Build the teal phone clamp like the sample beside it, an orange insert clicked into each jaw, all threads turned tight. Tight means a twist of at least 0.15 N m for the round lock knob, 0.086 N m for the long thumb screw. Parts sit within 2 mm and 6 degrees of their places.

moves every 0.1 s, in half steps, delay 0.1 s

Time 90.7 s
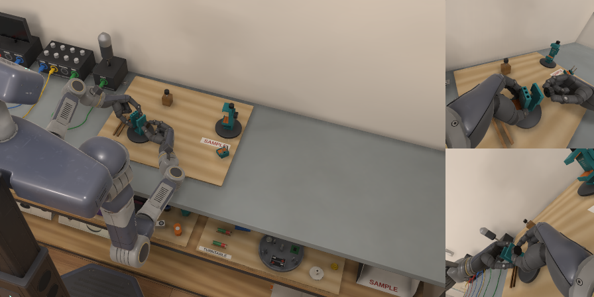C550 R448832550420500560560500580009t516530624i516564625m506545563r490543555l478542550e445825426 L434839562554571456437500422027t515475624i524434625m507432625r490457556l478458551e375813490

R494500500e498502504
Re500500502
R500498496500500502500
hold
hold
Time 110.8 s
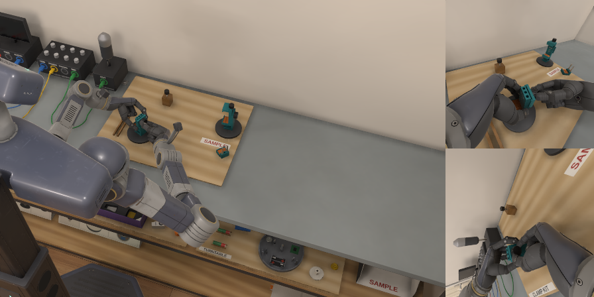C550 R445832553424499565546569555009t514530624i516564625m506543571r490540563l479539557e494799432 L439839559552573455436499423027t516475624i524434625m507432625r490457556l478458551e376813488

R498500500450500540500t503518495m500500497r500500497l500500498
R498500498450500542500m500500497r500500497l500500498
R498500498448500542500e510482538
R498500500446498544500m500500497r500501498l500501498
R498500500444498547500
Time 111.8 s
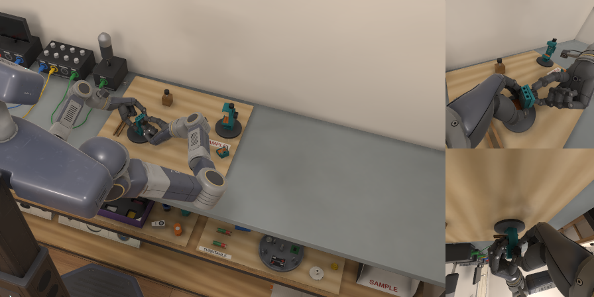C550 R445832553424500564464583458009t514530624i515564625m506544563r490541556l478542551e499789456 L439839559552573455436499423027t515475624i524434625m507432625r490457556l478458551e376813488

R498500498450498544500
R498500498459500534500
R498500496477500519500
hold
hold
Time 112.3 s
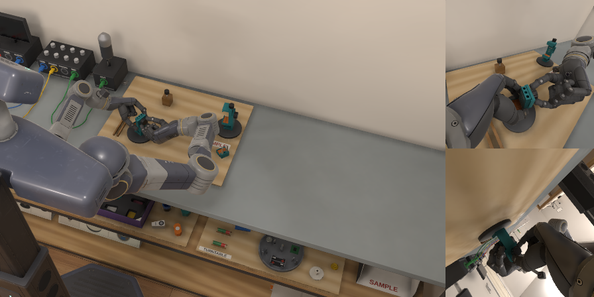C550 R445832553423500564442542430009t515530624i515564625m506544563r490543556l478542551e493791468 L439839559552573455436499423027t515475624i524434625m507432625r490457556l478458551e376813488

hold
hold
hold
R498502498
hold
hold
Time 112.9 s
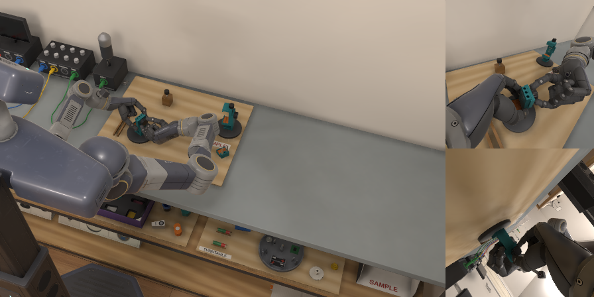C550 R445832553423499564442542430009t515530624i515564625m506544563r490543556l478542551e493791468 L439839559552573455436499423027t515475624i524434625m507432625r490457556l478458551e376813488

Rt502513496i502488497
R498500498t501505499i501496499
Rt500499500i500501500
Rt500498500i500502500
Rt500497500i500503500
hold
Ri500501500
Rt501498500m500500502r500499502l500499501
R498498498504500498500t501499500i500501500m500499506r500498504l501498503
R498498498521500483500m500500506r500497505l501498506
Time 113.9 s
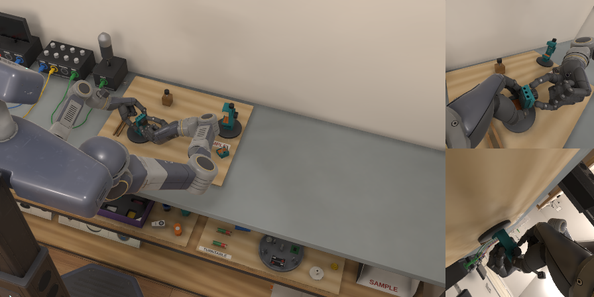C550 R445833553423500564442542430015t514526624i515567625m506544564r490543556l478541551e493791468 L439839559552573455436499423027t515475624i524434625m507432625r490457556l478458551e376813488

R498498498541500466500m500498505r500499506l500500504e526488465
R498498498556500451500m500499504l500500502
R498500498568500443500m500499503r500500504l500500502
R498498498573500439500m500500502r500500502e521500435
R498498500573502439500m500501502r500500502l500500502
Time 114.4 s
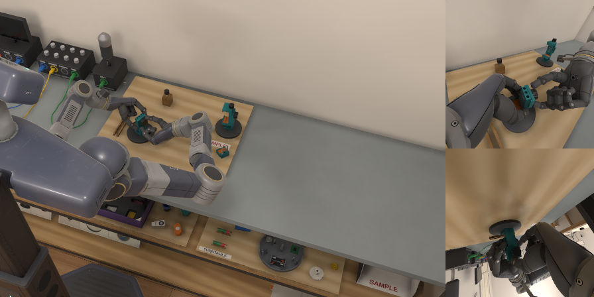C550 R445833553423500564460577451016t515525624i515569625m506542571r490541563l478540557e499789456 L439839559552573455436499423027t515475624i524434625m507432625r490457556l478458551e376813488

R500498500573502439500e505508440
R498498500573500439500
R498498500573500439500m500501501l501499501e494516452
R500498500573502439500
R498498500573502439500
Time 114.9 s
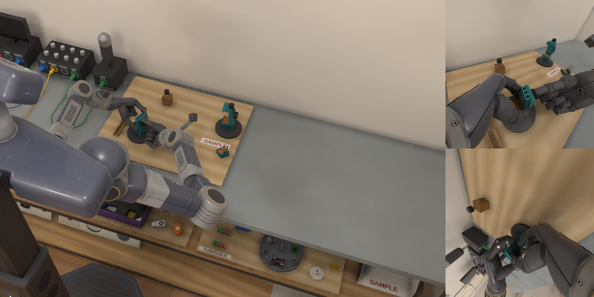C550 R445833553423500564515597519016t515525624i515569625m506543573r490541566l478540559e500792439 L439839559552573455436499423027t515475624i524434625m507432625r490457556l478458551e376813488

R498496500573500441500
R498498500573500441500
R498500500571502441500
R498498498564502447500
R498498498550500460500
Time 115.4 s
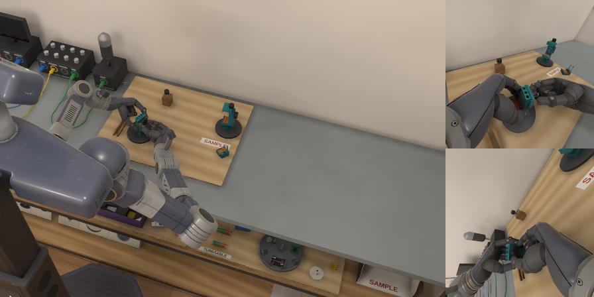C550 R445833553423500564561531573017t515525624i515569625m506544574r490540566l479539560e491803431 L439839559552573455436499423027t515475624i524434625m507432625r490457556l478458551e376813488

R498498498529500479500
hold
hold
hold
R498498500
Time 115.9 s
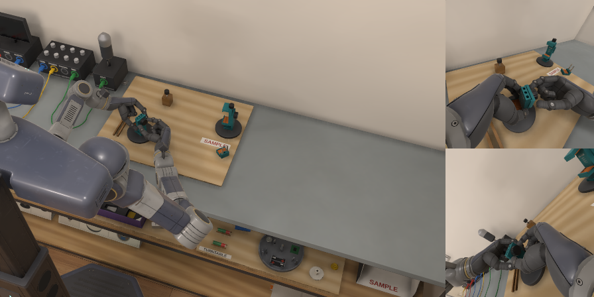C550 R445832552423499564564501577017t515525624i515569625m506544574r490540566l479539560e489805432 L439839559552573455436499423027t515475624i524434625m507432625r490457556l478458551e376813488

R498498502
R500496502500500498500
R500498502
R498498500
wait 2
R498498500500500498500t500505500i500496500
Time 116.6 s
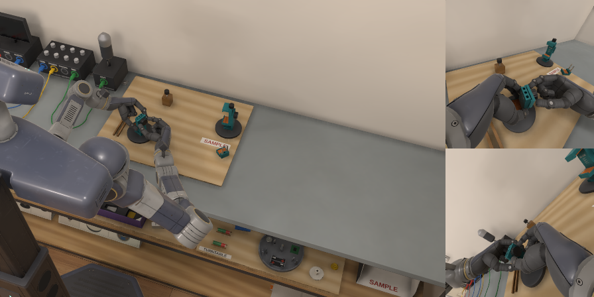C550 R445832553423500564564501577017t515525624i515569625m506544574r490540566l479539560e489805433 L439839559552573455436499423027t515475624i524434625m507432625r490457556l478458551e376813488

R496498500498500496500
Rt500505500i500496500
R498500500496500502500t500499500i500495500
R498500500481502517500
R498498500461502532500t500506499i500497499
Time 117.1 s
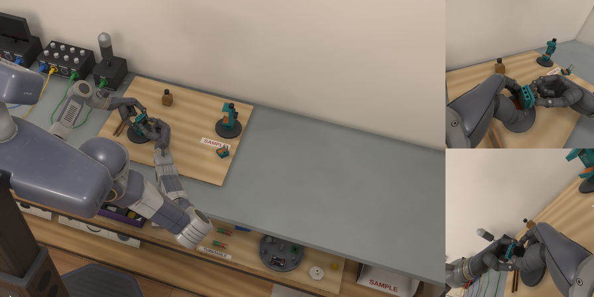C550 R445832553423502564564505577012t515527625i515564626m506544574r490540566l479539560e489805432 L439839559552573455436499423027t515475624i524434625m507432625r490457556l478458551e376813488

R498498500444500547500t501514496i501493497m500500498r500500498l500501498
R498500500434500555500t503520494i502487495m500500497r500500497l500500497
R498500500432502555500t503520494i502485495m500500497l501500497
R498498500436502551500t503518495m500500497r500500497l501500497
R498500500438502549500m500500497r500500497e526474537
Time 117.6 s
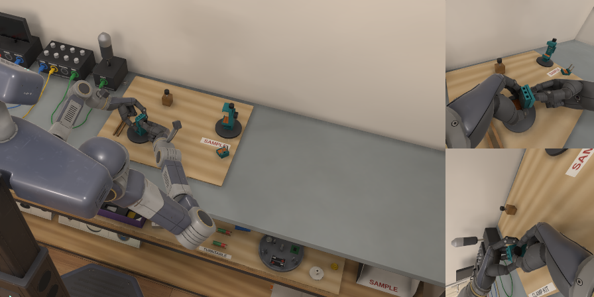C550 R445832553424501564547570554009t514529624i515563625m506544571r490540563l479539557e491803431 L439839559552573455436499423027t515475624i524434625m507432625r490457556l478458551e376813488

R500500500440500549500m500500497r500500497l500500498
R500500500440500551500m500500497r500500497l500500498
R498500500438502551500
R498500500438502551500m500500497r500501497l500501498e512476556
R500500500438500553500
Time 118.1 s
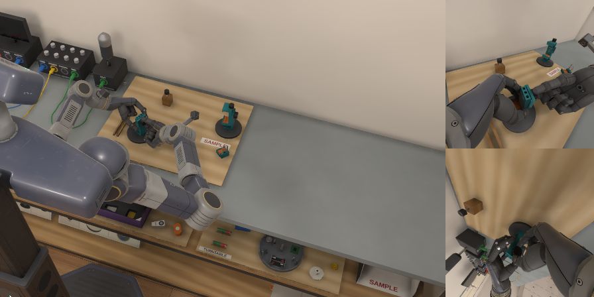C550 R445832553424502565503600501009t514529624i515563625m507544567r491540559l479539553e497797442 L439839559552573455436499423027t515475624i524434625m507432625r490457556l478458551e376813488

R500500500436500553500m500500497
R498498498434502553500m500501498r499501499l500501499
R498498498434502553500e487490565
R498500500438500553500
R500500498446500546500t503517495r500501499l500501499
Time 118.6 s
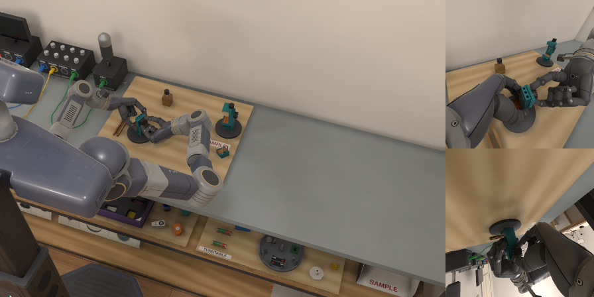C550 R445832553423502564456571445010t514530624i515563625m507545563r490542557l478541551e496793458 L439839559552573455436499423027t515475624i524434625m507432625r490457556l478458551e376813488

R500498498456502538500
R498498498475502521500
hold
hold
hold
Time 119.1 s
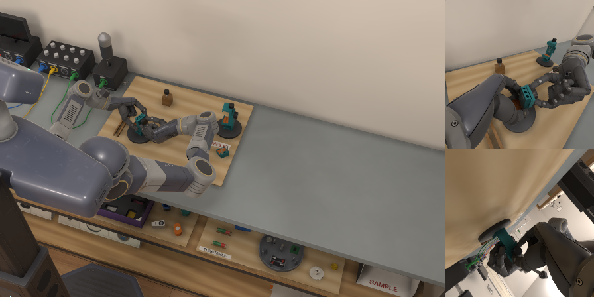C550 R445832553423502564442542430010t515530624i515564625m507545563r490542556l478542551e491793467 L439839559552573455436499423027t515475624i524434625m507432625r490457556l478458551e376813488

hold
R498500498
R498500496
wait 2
Rt502513496i502488496
Rt501504499i501496499
Rt500499500i500501500
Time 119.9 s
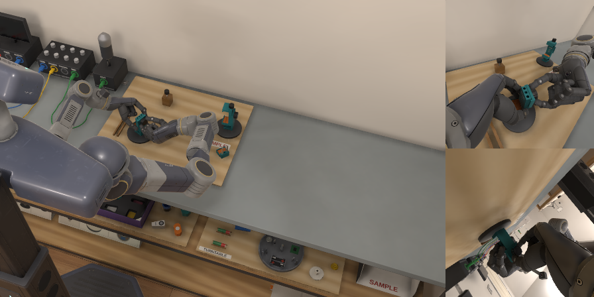C550 R445832553423502564442542430010t515529624i515564625m507545563r490542556l478542551e491794467 L439839559552573455436499423027t515475624i524434625m507432625r490457556l478458551e376813488

Rt500498500i500502500
Rt500497500i500503500
Ri500503500
Ri500502500
Rt500499500m500499505r500500503l500498504
R498498500504500498500m500500506r500499504l500499503
R498498500521498483500i500501500m500500506r500498507l501498506e513492487
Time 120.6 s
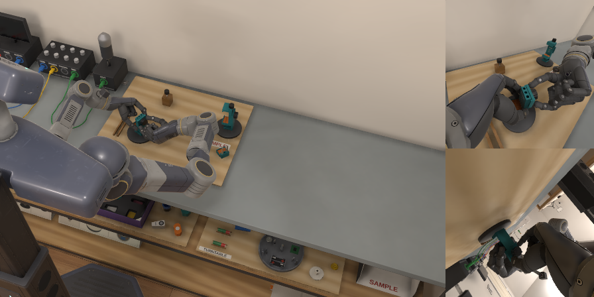C550 R445832553423502564442543430016t515525624i515568625m507544566r490542558l478541553e491794466 L439839559552573455436499423027t515475624i524434625m507432625r490457556l478458551e376813488

R498500498541498466500m500501504r500500504l501499503
R500500498558500451500m500500502r500500504l500500503
R498498498569500441500m500500502r500500502l500500502e523500435
R498498498573498437500r500500502
R498498498575498437500m499500502r500500502e509510436
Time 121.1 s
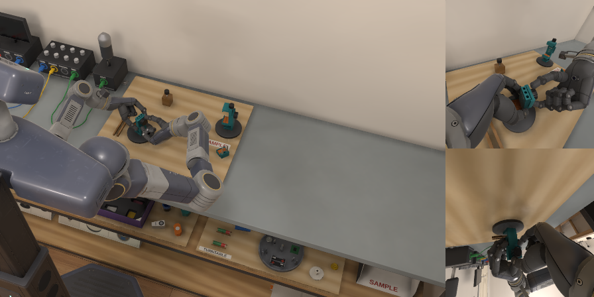C550 R445833553423502564472589463017t515525624i515569625m507545571r490541564l478540558e497793455 L439839559552573455436499423027t515475624i524434625m507432625r490457556l478458551e376813488

R498500500575498439500r500499501l500500501
R500498500573498439500r500499501e491520440
R500498500573500439500m500499501
R498498500575500439500e474530447
R496498500575500439500m500499501
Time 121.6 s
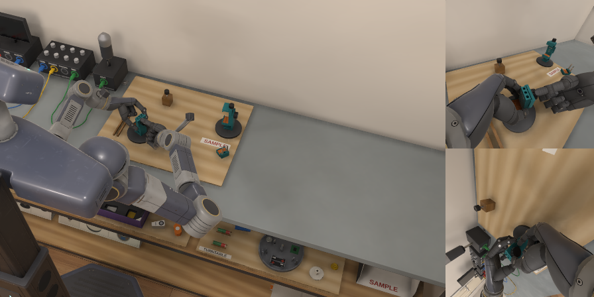C550 R445833553423502564529590533017t515525624i515569625m506544573r490540566l478540559e495799437 L439839559552573455436499423027t515475624i524434625m507432625r490457556l478458551e376813488

R498498500573500439500m500500501
R498498500569500441500
R500498500566500445500e498504506
R500498498560498451500
R498498498550498460500
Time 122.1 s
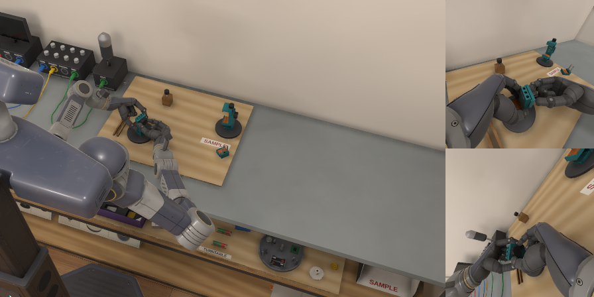C550 R445833553423502564562530573017t515525624i515569625m506543574r490540566l478540559e490804431 L439839559552573455436499423027t515475624i524434625m507432625r490457556l478458551e376813488

R498498498529500477500
hold
hold
hold
hold
R500496502
